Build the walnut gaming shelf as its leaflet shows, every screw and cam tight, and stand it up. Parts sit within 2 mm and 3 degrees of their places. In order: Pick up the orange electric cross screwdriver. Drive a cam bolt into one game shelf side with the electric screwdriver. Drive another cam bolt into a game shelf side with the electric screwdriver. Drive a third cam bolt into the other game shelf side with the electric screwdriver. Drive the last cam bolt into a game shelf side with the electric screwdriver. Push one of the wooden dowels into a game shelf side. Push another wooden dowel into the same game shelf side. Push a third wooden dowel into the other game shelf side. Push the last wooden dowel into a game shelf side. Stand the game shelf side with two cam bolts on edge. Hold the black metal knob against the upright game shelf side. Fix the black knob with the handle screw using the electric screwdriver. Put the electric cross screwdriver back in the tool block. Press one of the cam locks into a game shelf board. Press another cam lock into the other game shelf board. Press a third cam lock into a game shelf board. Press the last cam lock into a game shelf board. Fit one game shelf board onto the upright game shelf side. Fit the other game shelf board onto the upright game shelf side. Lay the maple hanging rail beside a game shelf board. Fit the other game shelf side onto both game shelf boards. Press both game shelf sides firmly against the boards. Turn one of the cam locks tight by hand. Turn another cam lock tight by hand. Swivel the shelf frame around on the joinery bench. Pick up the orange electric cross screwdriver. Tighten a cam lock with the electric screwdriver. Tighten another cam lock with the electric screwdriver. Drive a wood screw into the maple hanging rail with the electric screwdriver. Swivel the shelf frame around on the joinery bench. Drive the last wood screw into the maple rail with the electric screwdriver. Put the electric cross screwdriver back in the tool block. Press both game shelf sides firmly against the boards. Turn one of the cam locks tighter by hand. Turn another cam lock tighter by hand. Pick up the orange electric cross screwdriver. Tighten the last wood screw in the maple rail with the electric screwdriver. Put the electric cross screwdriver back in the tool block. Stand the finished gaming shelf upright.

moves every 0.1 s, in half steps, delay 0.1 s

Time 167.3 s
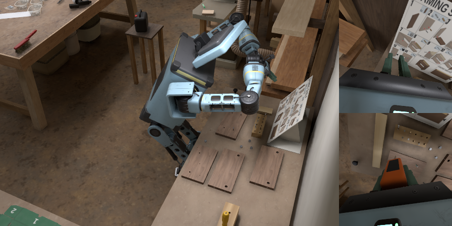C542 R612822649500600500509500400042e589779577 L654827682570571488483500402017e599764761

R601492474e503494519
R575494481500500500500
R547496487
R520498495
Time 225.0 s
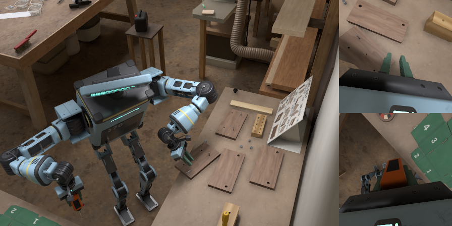C542 R377826467500600500418500443042e307785498 L512848536558581492486501401023e533775585

L497556522503430488500
L496556524504432484500e460536445
L497548522504438484500e462526453
L496534516501454486500e473528468
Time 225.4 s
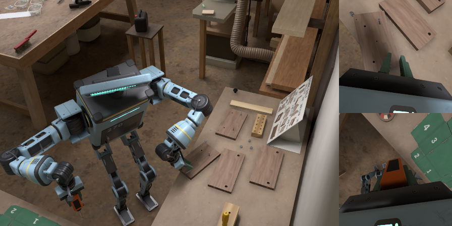C542 R377826467500600500418500443042e307786497 L511861541561575527538502407023e526784574

L498524510500470490500
L499512504501486496500
hold
L500500500500500500500
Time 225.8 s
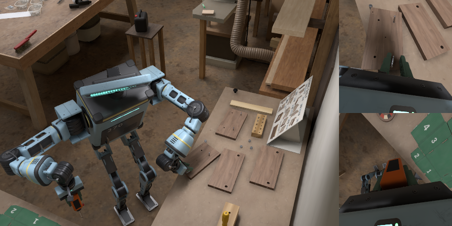C542 R377826467501600500418500443042e307786498 L511865543559571539555500417023e523787571

hold
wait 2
L498504500
L498510500
L496520499
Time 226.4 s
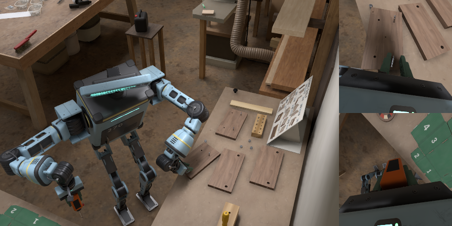C542 R377826467501600500418500443042e307786498 L510865543559571539555500417023e523788571

L494524499
L496524499
L498520500
L500514500
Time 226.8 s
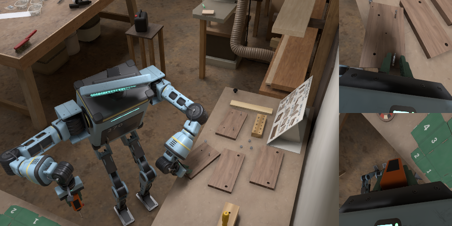C542 R377826467501600500418500443042e307786498 L509870542559571539555500417023e522792570

L500506500
L500502500
L500502500500500500476
hold
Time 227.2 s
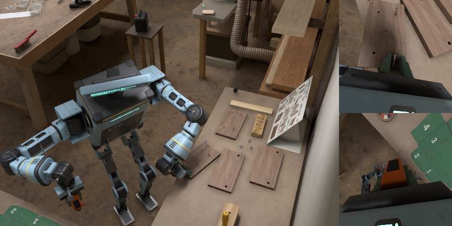C542 R377826467501600500418500443042e307786498 L509872542559571539555500417023e522792570

hold
hold
hold
hold
L500486500
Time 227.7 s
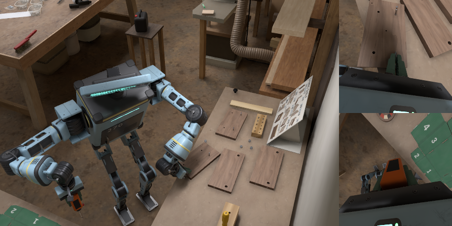C542 R377826467501600500418500443042e307786498 L509872542559571539555500417005e522792570

L500472500
L500458500e503468503
L500454502e501454502
L500462500e496456499
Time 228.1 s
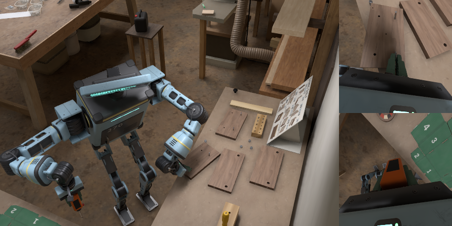C542 R377826467501600500418500443042e307786497 L509865542559571539555500417005e522786571

L500476500500500500500e496472499
L498488500e500484502
Le498492500
hold
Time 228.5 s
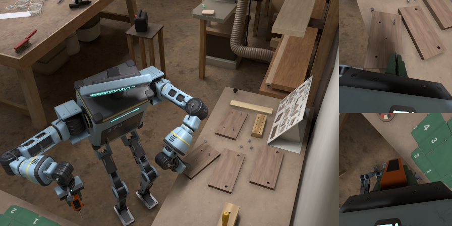C542 R377826467501600500418500443042e307786497 L509861542559571539555500417005e522782570

hold
hold
B497505501
B493513502
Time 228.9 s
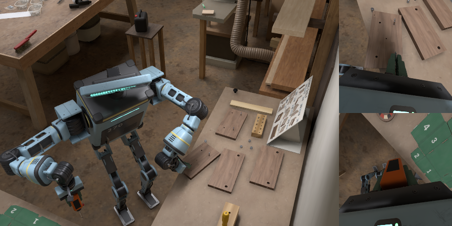C542 R377826467501600500418501443042e308786498 L509861543559571539555500417005e522781571

B489519503
B488521503
B491517503
B496508501
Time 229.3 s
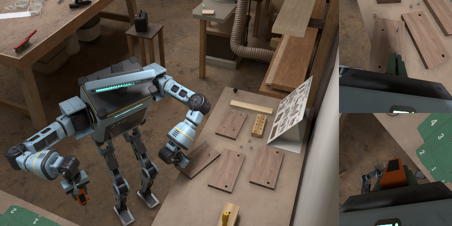C542 R383825477500600500418500442042e313786506 L515861553558571539556500417005e527781581

L499500496
hold
hold
hold
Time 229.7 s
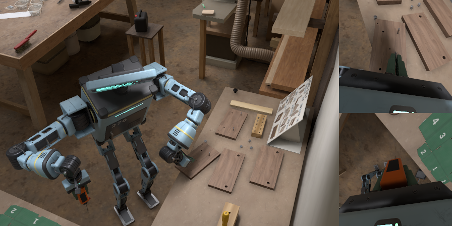C542 R382826476501600500418501442042e313786506 L514861552559571540556500417005e527781581

hold
hold
hold
L523500514488494497500
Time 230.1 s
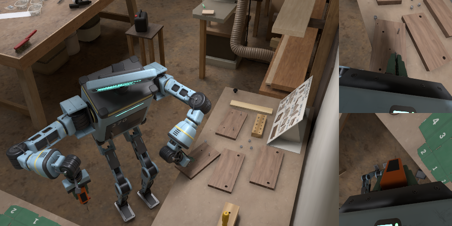C542 R383826476501600500418500442042e313786506 L515861553559571540556500417005e527781581

L550500531472488495500
L576498550457482491500
L596498561447476491500
L603498565442474492500e577476639
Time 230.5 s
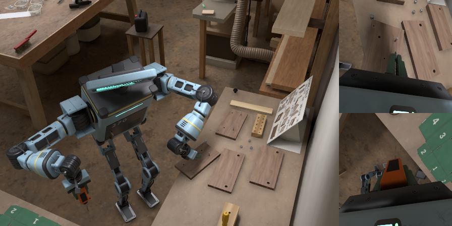C542 R383826476501600500418501442042e313786506 L527860560559576528564478426005e536778592

L605498567442472494500
L603496565443472496500
L603496565443472498500
L605496567444470502500e513528689
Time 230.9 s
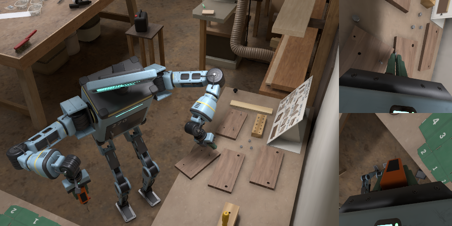C542 R383826476501600500418501442042e313786506 L554860576557582502576447463004e553778636

L605496567443470506500e488538689
L603496565442472510500e465554683
L601498564443472513500e447564662
L603494567447470516500
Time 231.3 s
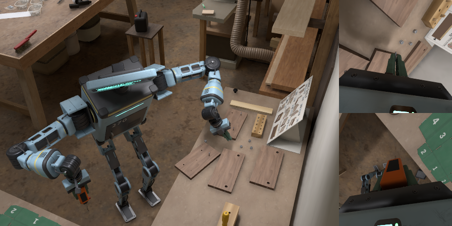C542 R383826476501600500418500442042e313786506 L576859590553582478585447505004e547788675

L606494570446470519500
L605494567447472524500
L600494564449474524500
L589492557455476524500
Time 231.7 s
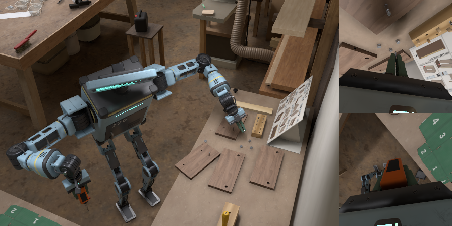C542 R383826476501600500418500442042e313786506 L597857603546579460587468537004e538794690

L577492548462480521500
L564494541467484518500
L550494531474488514500
L534496521484492508500
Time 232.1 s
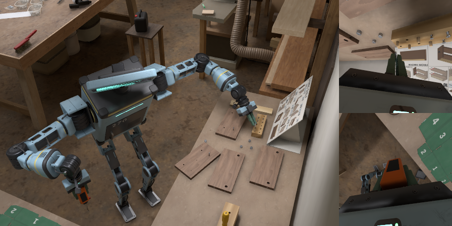C542 R383826476501600500418500442042e313786506 L614856614541572444583496556004e535796694

L515498508493496504500
L502500500498498501500
hold
hold
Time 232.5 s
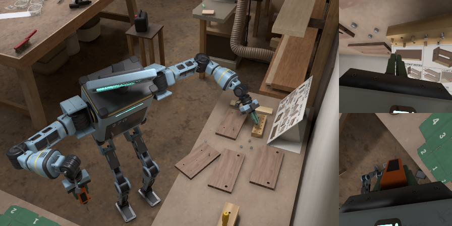C542 R383826476501600500418500442042e313786506 L616856615541571442582500558004e535796694

hold
L503506495
L509512490
L513520483
L514526477
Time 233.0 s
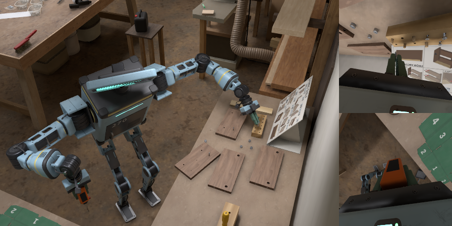C542 R383826476501600500418500442042e313786506 L616857614541571442582500558004e537795692

L511526482
L506522493
L502518499
L502510500
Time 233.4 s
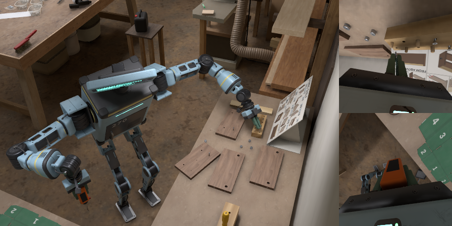C542 R383826476501600500418500442042e313786506 L619863610541571442582500557004e541793687

L500506500
hold
hold
hold
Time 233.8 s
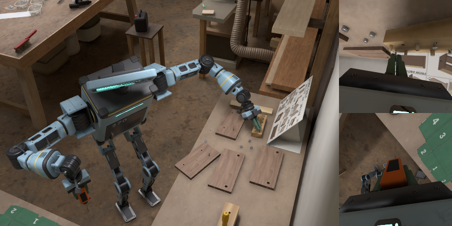C542 R383826476501600500418500442042e313786506 L619864610541571442582500558004e541793686

hold
L500504500
L500508500
L500508500
L500508500
L500508500
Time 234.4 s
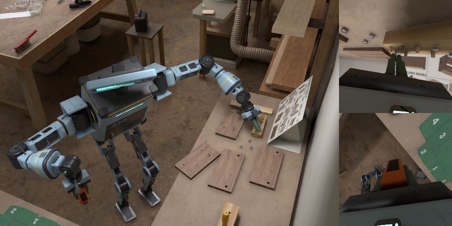C542 R383826476501600500418500442042e313786506 L619866610541571442582500557004e542793685

L500506500
L500506502
L500508500
L500508500
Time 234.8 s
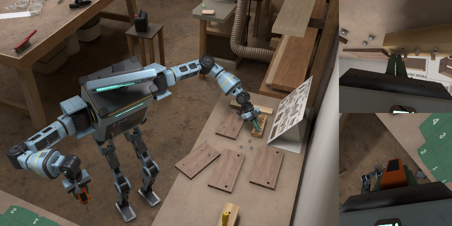C542 R383826476501600500418500442042e313786506 L619867610541571442582500558004e542793684

L500508500
L500508502
L500510502
hold
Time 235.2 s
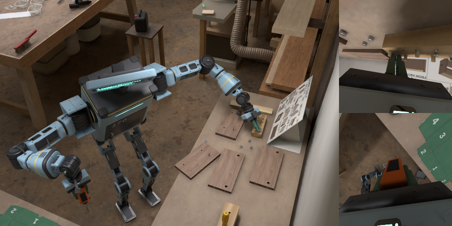C542 R382826476501600500418500442042e313786506 L619868610541570442582500558004e542793684

hold
hold
L501508502
L502508500
L500510500
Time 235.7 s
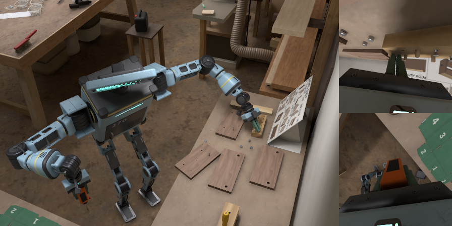C542 R382826476501600500418500442042e313786506 L619868610541570442582500557004e542793684

hold
L498508500
L498508501
L497508503
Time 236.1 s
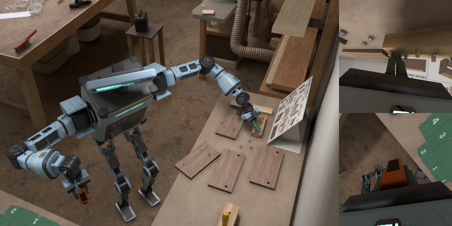C542 R383826476501600500418500442042e313786506 L619868610541570442582500558004e542793684

L497510505
hold
L499508506
L500510506
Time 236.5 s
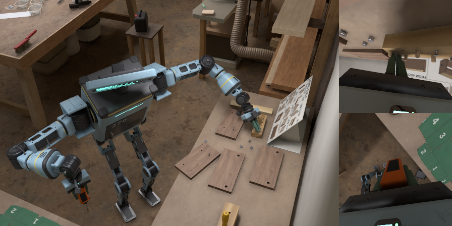C542 R382826476501600500418500442042e313786506 L618868610541570441582500558004e542793684

L502510507
L505510505
hold
L505510503
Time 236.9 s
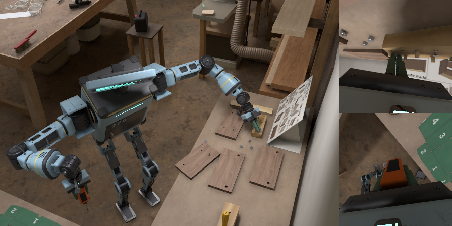C542 R382826476501600500418500442042e313786506 L619868610541570441582500557004e542793684

L506510501
L506510500
L504510499
L500510500
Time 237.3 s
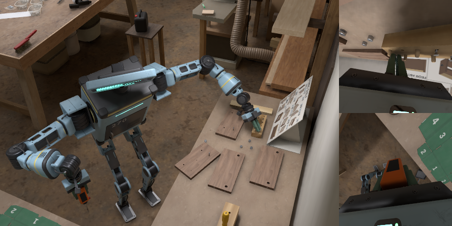C542 R382826476501600500418500442042e313786506 L619868610541570442582500557005e543793683

L498508501
L496508499
L494508500
L493508502
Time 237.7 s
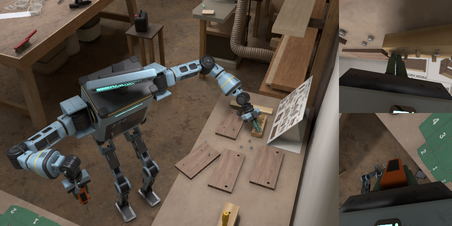C542 R383826476501600500418500442042e313786506 L619868609541570442582500558005e542793684

L493508502
L491510504
L493508504
L495508505
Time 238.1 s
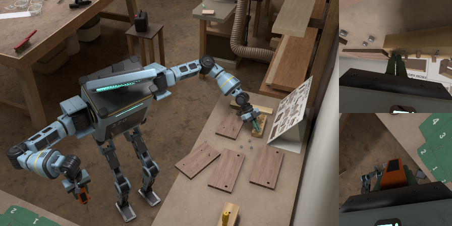C542 R383826476501600500418500442042e313786506 L618868610542570442582499558005e542793685

L497510505
L498510508
hold
L500510510
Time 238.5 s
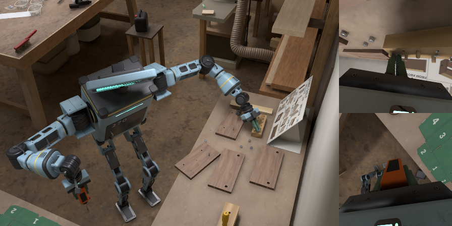C542 R382826476501600500418500442042e313786506 L618868610541570441582500558004e542793685

L501510511
L503510511
L506510510
L506510508
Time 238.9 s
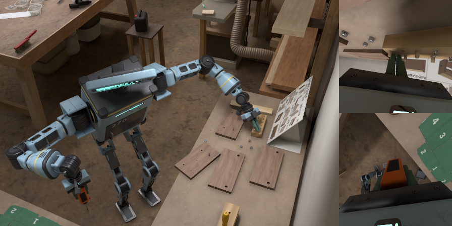C542 R382826476501600500418500442042e313786506 L618868610541570441582500557004e542793685

L507510504
L508510502
L506510500
L505510497
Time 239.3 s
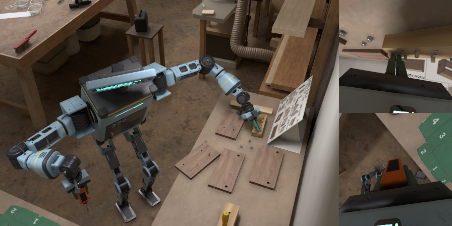C542 R382826476501600500418500442042e313786506 L619868611541570441582500557005e542793684

L503508495
L501508494
hold
L500508494
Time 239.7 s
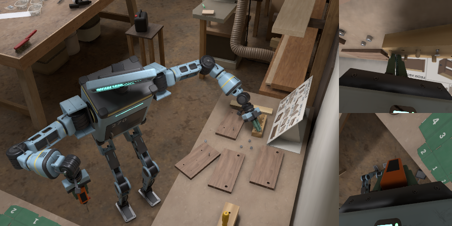C542 R382826476501600500418500442042e313786506 L620868610541570442582500558004e543793683

L498508493
L498508491
L496508493
L494508492
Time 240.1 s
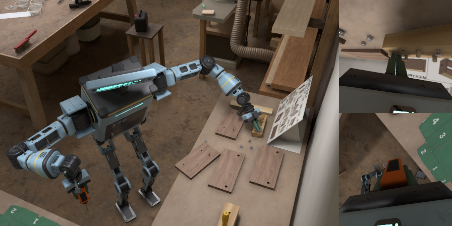C542 R382826476501600500418500442042e313786506 L620868609541570442582500558004e543793683

L493506496
L492506498
L492508500
L491508502
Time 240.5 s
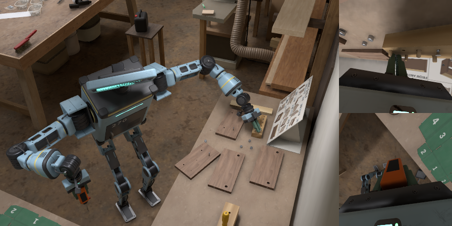C542 R383826476501600500418500442042e313786506 L619868609542570442582499558004e543793683

hold
L493508504
hold
L496508507
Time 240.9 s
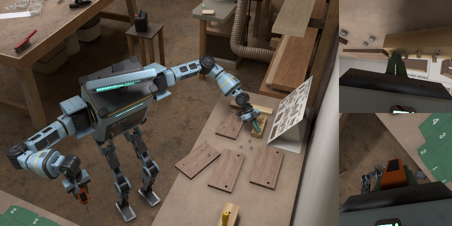C542 R383826476501600500418500442042e313786506 L618868609542570442582500558004e542793684

L496508507
hold
L498510508
L498510510
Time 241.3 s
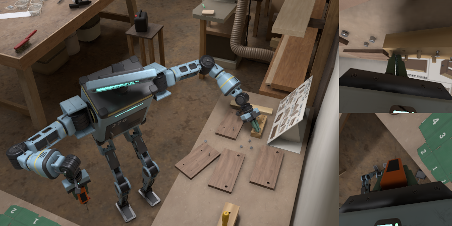C542 R383826476501600500418500442042e313786506 L618868609541570441582500557004e542793685

L500510510
L500510510
L501510513
hold
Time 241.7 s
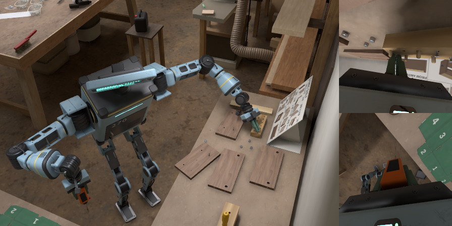C542 R382826476501600500418500442042e313786506 L618868610541570441582500557004e542793685

L504510509
hold
L504510507
L506510508
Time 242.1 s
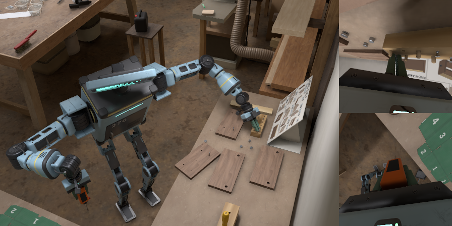C542 R382826476501600500418500442042e313786506 L618868610541570441582500557004e542793685

hold
L507510506
L505510503
L504510501
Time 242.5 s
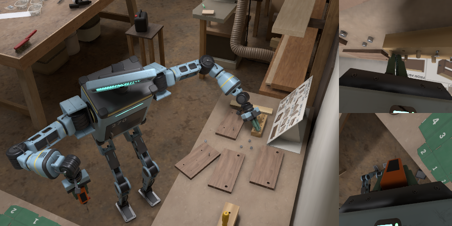C542 R382826476501600500418500442042e313786506 L619868611541570442582500557004e542793685

hold
L504508499
L505508497
L505508495
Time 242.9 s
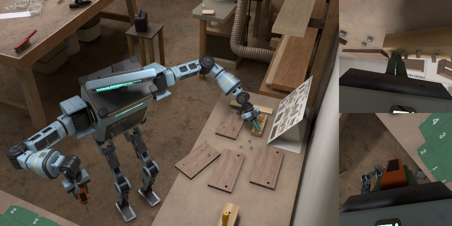C542 R382826476501600500418500442042e313786506 L619868611541570442582500557004e542793684

L503508497
L501508496
L499508496
L500508494
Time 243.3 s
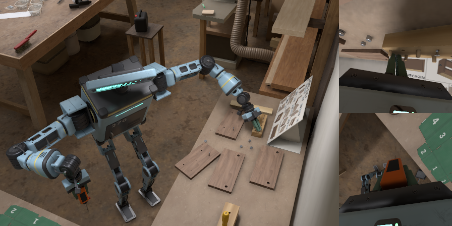C542 R382826476501600500418500442042e313786506 L620868610541570442582500558004e543793684

L500508492
L498508491
hold
L495506497
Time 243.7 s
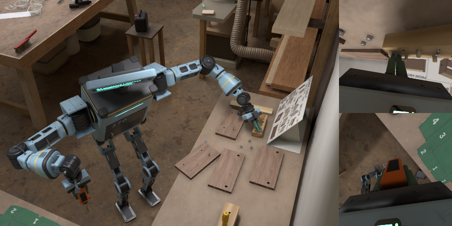C542 R383826476501600500418500442042e313786506 L620868609542570442582499558004e543793683

hold
L495508495
L493508494
L493508496
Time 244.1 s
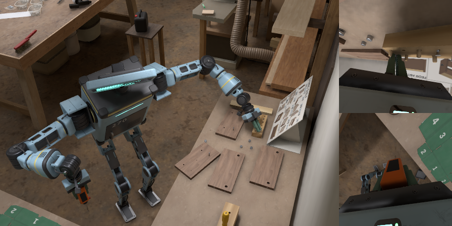C542 R382826476501600500418500442042e313786506 L619868609542570442582499558004e543793683

L494508499
L494508500
L492508500
L491508502
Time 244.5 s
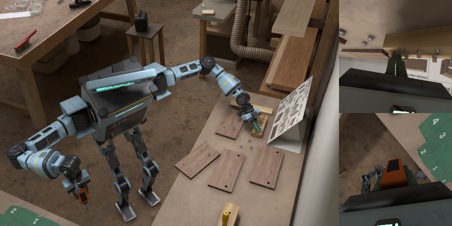C542 R383826476501600500418500442042e313786506 L619868609542570442582499558004e543793683

hold
L493510504
hold
L495510505
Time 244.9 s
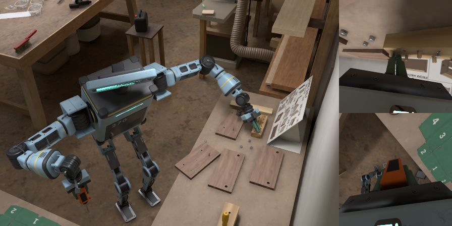C542 R383826476501600500418500442042e313786506 L618868609542570442582500558004e542793684

L494510507
L494510509
L496510509
L498510510
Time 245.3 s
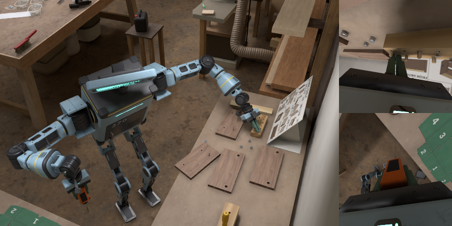C542 R382826476501600500418500442042e313786506 L618868609541570441582500558004e542793685

hold
L500510510
L501510511
L503510511
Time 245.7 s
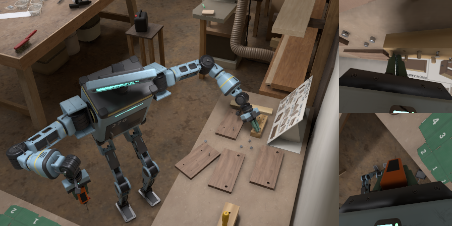C542 R382826476501600500418500442042e313786506 L618868610541570441582500557004e542793685

hold
L504512509
L506510508
L508510508
